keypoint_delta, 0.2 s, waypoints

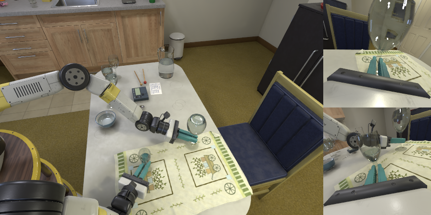R -58 714 361, 35 26 90, 93 0 -36, 8. L 171 699 485, 94 26 -20, -21 0 -98, 9. Camera 752, 1 71 71, 100 -1 0

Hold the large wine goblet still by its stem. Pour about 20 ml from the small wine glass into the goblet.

R500500501470500511530500488 L500499500493501470506500531
